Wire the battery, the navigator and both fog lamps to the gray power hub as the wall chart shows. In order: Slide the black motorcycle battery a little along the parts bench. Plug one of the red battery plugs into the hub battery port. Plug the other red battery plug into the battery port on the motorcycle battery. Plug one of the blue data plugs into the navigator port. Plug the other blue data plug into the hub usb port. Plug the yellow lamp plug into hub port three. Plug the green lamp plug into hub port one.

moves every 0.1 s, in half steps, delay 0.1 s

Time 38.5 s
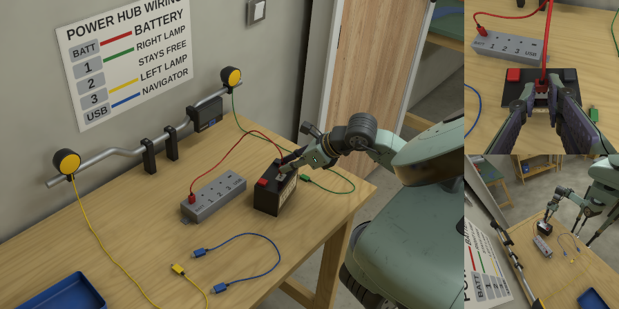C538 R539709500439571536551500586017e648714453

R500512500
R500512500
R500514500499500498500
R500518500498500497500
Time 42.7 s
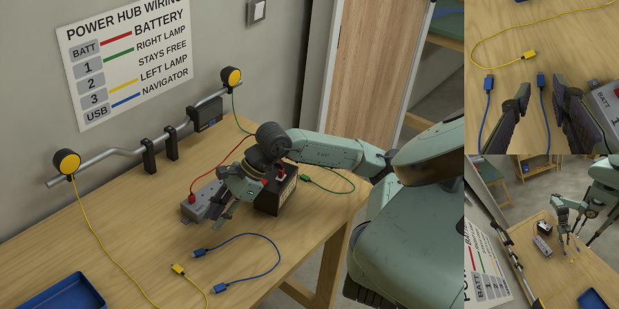C538 R487718456445580474458500591032e601707489

R488542495499498503500
R497526499
R500510500
hold
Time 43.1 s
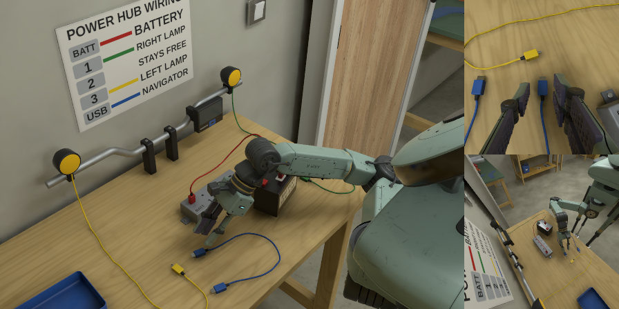C538 R485726455445579472455500590032e601711489

hold
hold
R498512501
R495524498500500500496
R492532498
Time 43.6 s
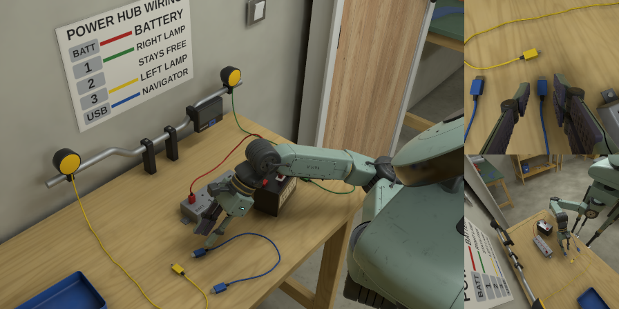C538 R485727455445579473456500590032e601712489

R493534499500500500494
R496530500
R498522501
R500514500
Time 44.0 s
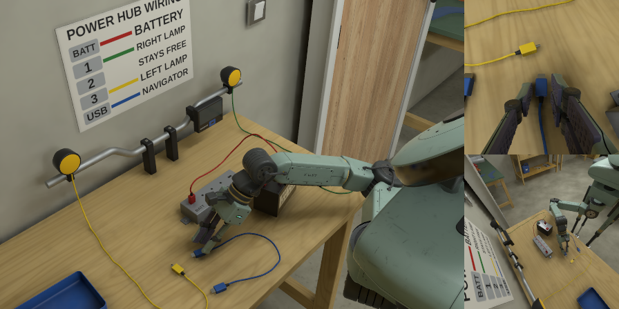C538 R483735455445579472455500590026e601716488

R500510500
hold
hold
R500502500500500500474
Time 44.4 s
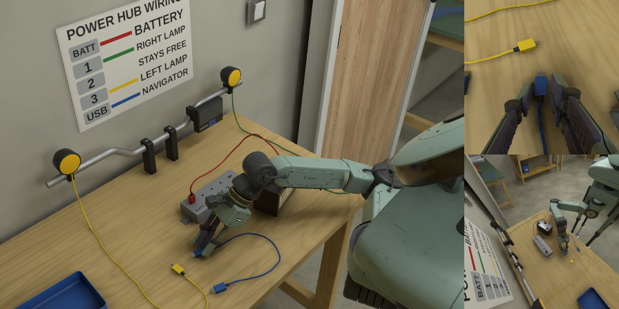C538 R483736455445579473456500590026e601716488

hold
hold
hold
hold
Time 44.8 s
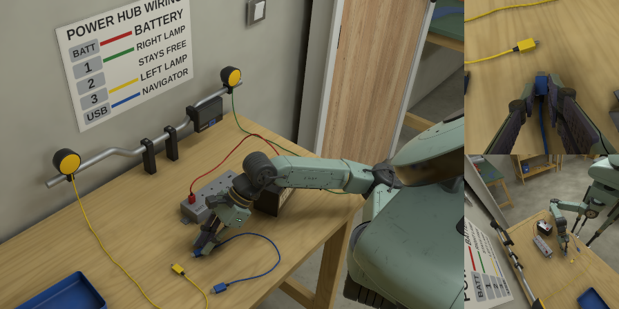C538 R483736455445579473456500590017e601717488

hold
hold
hold
hold
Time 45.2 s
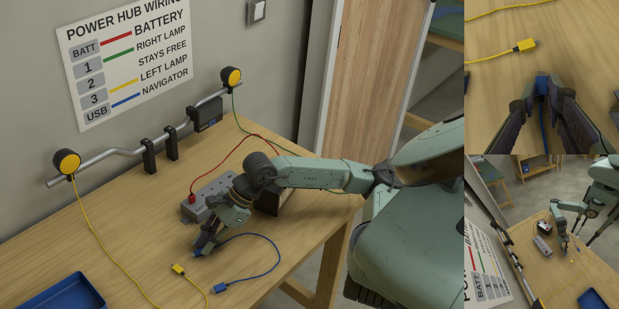C538 R483736455445579473456500590017e601717488

hold
R502486499
R500464500
R497438502500504500500
R495418503501506502500
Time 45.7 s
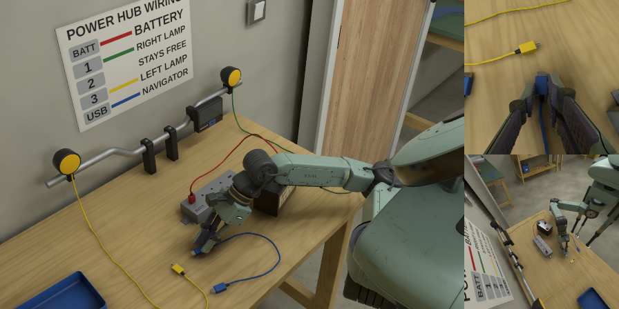C538 R483731455445579473456500590017e600712489

R494406506500510504500
R491394508499516507500
R487394510498518508500
R487396510499518510500
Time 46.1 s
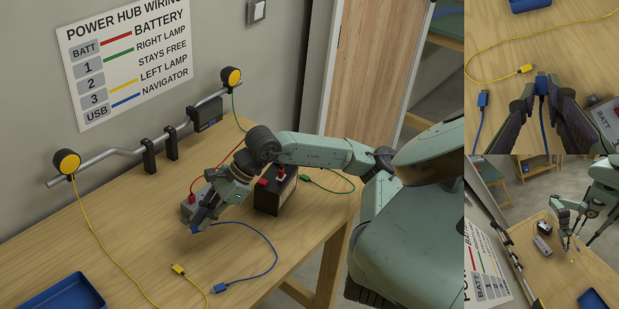C538 R482709456440577479465498594017e598698490

R487396510499518510500
R487392510499520510500
R487396510499520510500
R485394511499518510500
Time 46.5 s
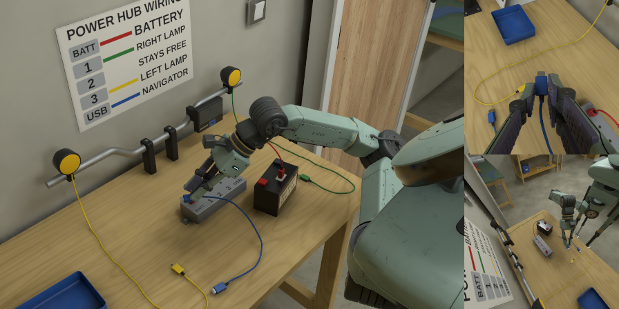C538 R479686458432572487479498598017e596684488

R484394512498518513500
R482398513498520513500
R478394514499520514500
R474394515500520516500
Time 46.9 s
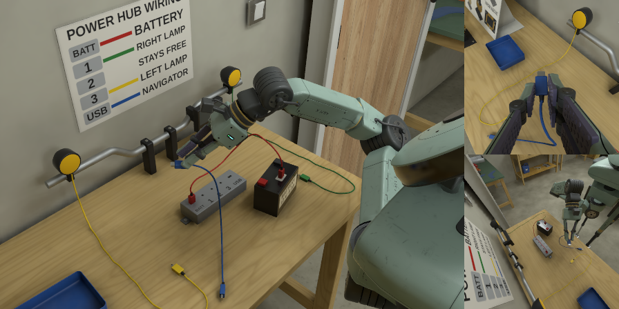C538 R475663461425566496494498600017e592670485

R469402518500520516500e473454485
R462402519501520518500e450472496
R451408523501522522500e432490506
R441414526503524526500e425494505
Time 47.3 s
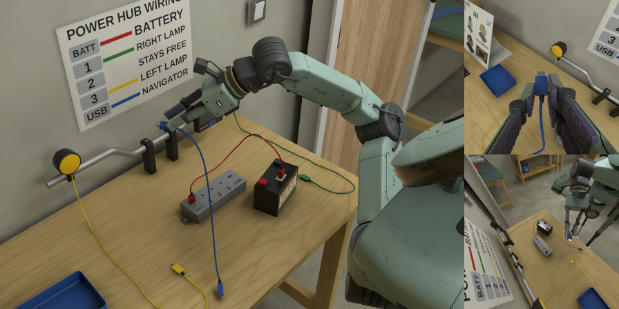C538 R469643464419558506506499600017e586663483

R430424530506524527500e416502506
R421432535506524527500e411504502
R416448543504524523500e413506496
R417464549505524518500e411508493
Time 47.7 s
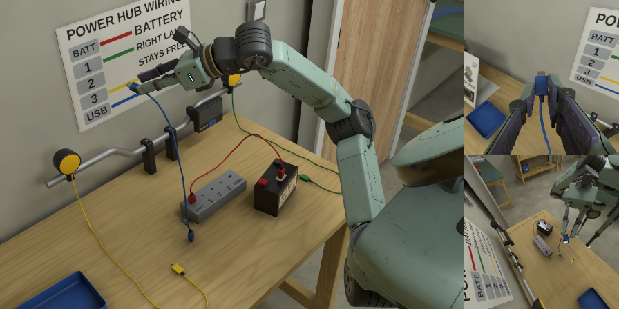C538 R452625472412541524526500597017e563663483

R430496560502524508500e425512494
R449526572498526501500e454510496
R488554576497528495500e496512505
R522570572494526490500e522518515
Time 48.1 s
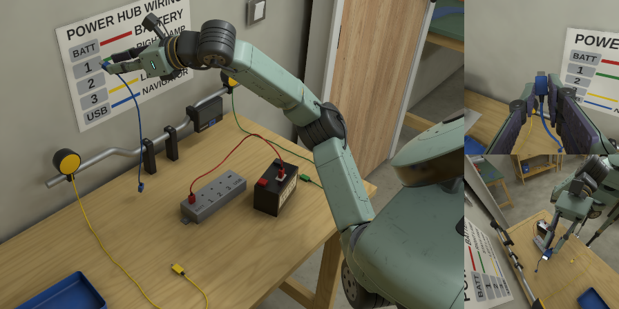C538 R439625485416538540543501590017e553665482

R544576570493524488500e536524519
R550576564493522488500
R552574560493520488500
R555574561490518487500
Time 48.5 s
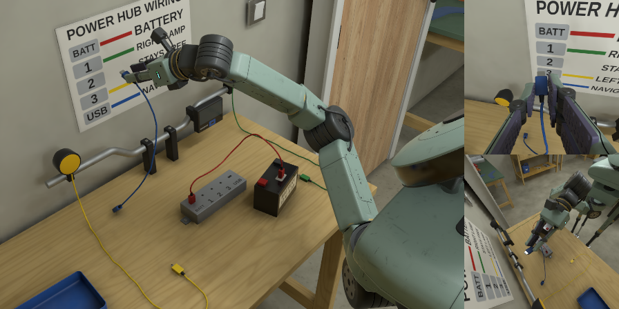C538 R447639498426545551557501582017e559669485

R555572561490514487500
R554570564491512489500
R556568563491510489500
R555564561491508489500
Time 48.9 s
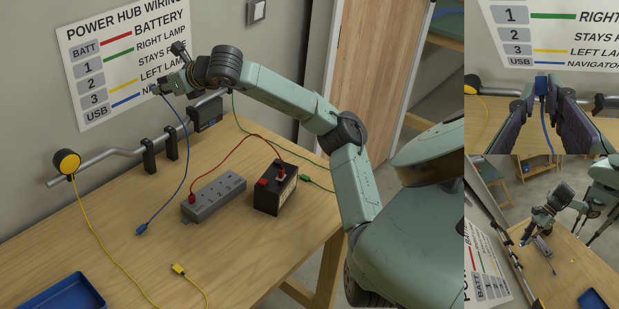C538 R460657514438555556567501574017e572678489

R556564563491506489500e545526507
R557566564490504490500e547528506
R556562563490502490500
R557566564490502490500
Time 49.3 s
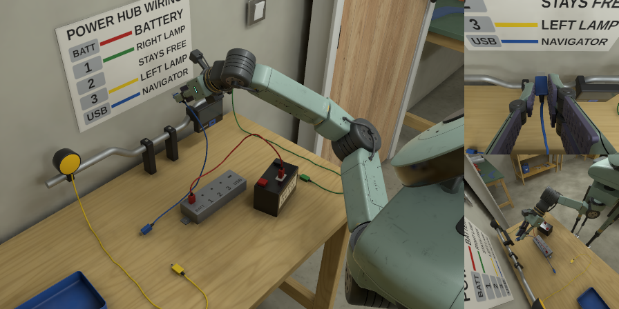C538 R472671527444563554570500572017e582685491

R560564565491502489500
R560562565491502489500
R556562563490502490500
R556564563490502490500
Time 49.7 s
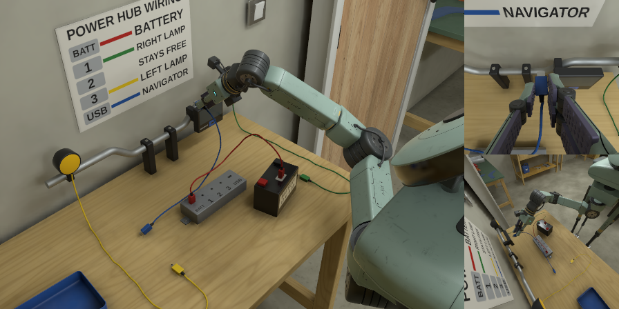C538 R485685542450571549571500571017e589692491

R552570560490502490500
R543574552493500492500
R525578536497500495500
R509578520498502497500
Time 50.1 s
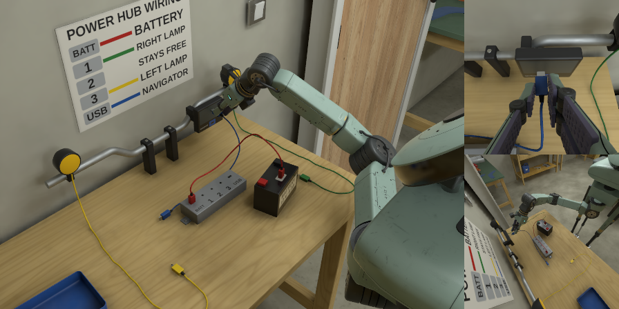C538 R495701554456578545571500570017e593699491

R498562508
R498538505500500500500
R499518503e500516500
hold
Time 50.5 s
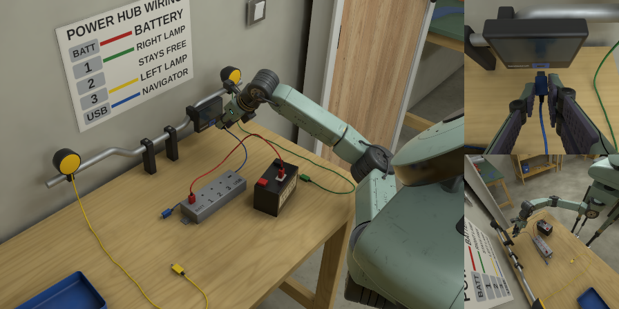C538 R495713556456578545571500570017e594705491

hold
hold
hold
R494502506500502500500
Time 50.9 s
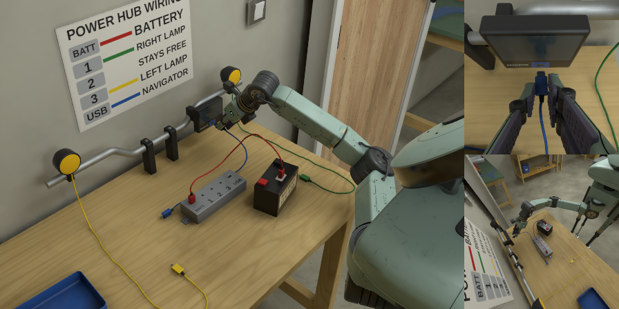C538 R495713556456578545571500570017e594705491

R487504510
R485502511
R488500511
R488500511503502501500
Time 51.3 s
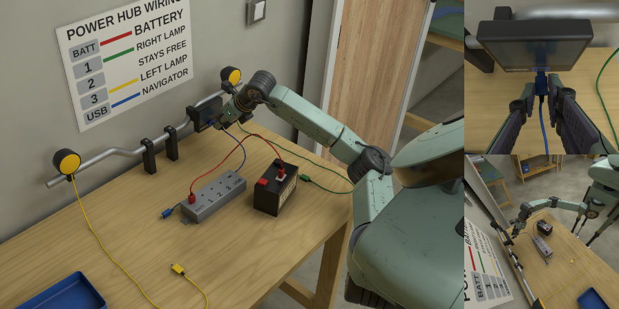C538 R493714558457578545572500570017e591704492

R487502514504502503500
R484502516505500504500
R482502517506500506500
hold
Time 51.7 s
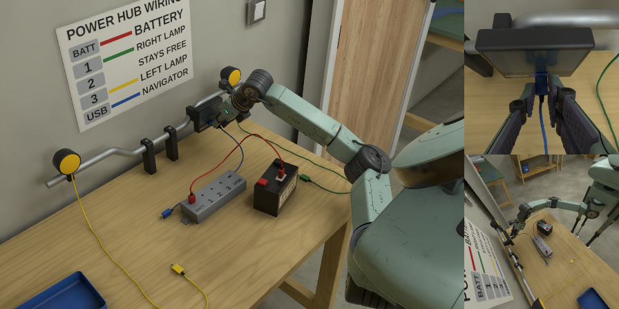C538 R491714560457578545572500569017e589704492

hold
R492504509504500503500
R496502505501500502500
R498502501
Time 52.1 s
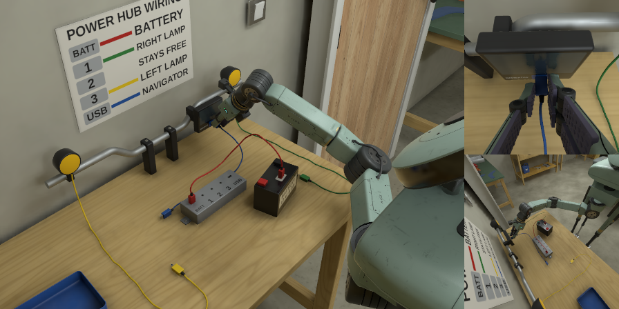C538 R491713560457578546572499569017e589704492

R502500499500500500500
hold
hold
hold
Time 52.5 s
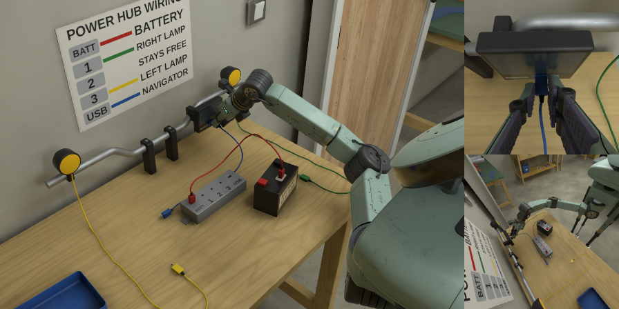C538 R491713560457578546572499569017e589704492

hold
R502500499500500500510
R502500499500500500507
hold
hold
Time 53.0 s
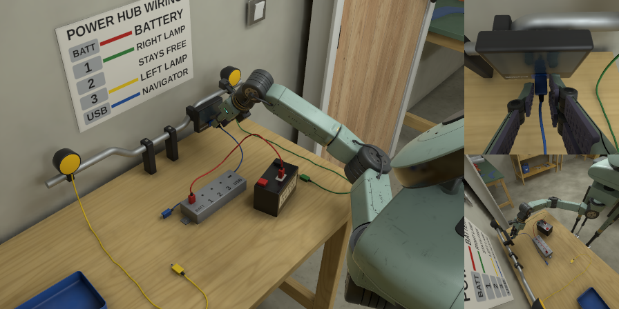C538 R492713560457578546572499569024e590704492

R503494496
R508482489
R519466480
R527452471
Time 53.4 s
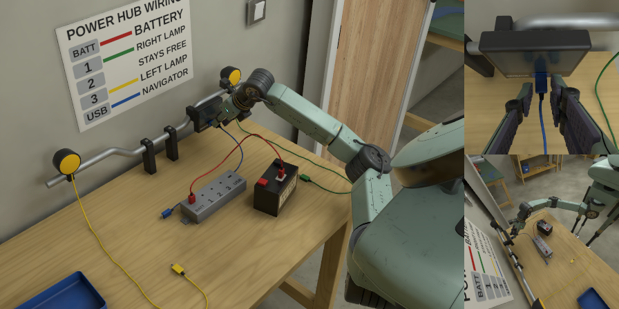C538 R493711558457578546572500569024e592702491

R527442462494504501500
R516438452485508506500
R496446445472516511500
R470462439453528515500
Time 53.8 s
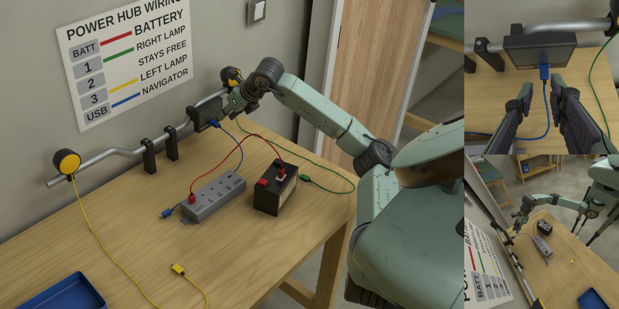C538 R498698549456579542575507565024e594696491

R451476438443536516500e435480511
R441482437438538516500
R441490437438538512500
R440496430437540506500
